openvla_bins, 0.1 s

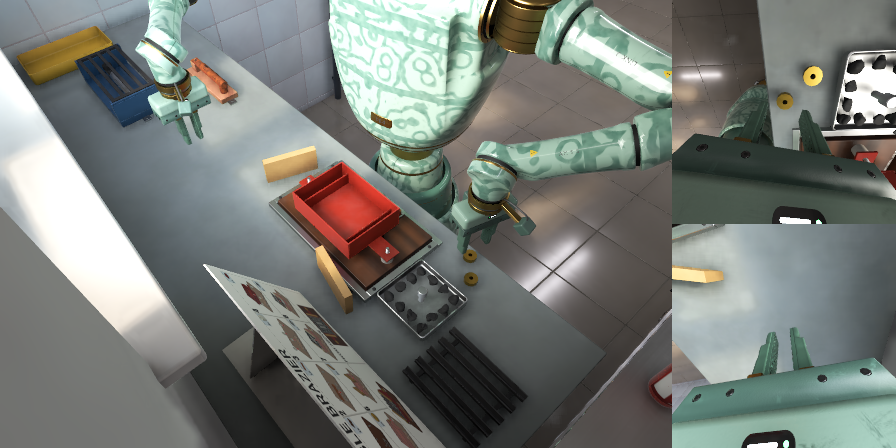R -320 -198 1047, 3 61 79, -78 51 -36, 19. L 276 36 938, 6 62 78, -91 35 -21, 45. Base. Camera 828, -5 -62 -78

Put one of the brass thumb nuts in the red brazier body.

128 128 128 128 128 128 43 128 132 133 128 128 128 104 128 128 128
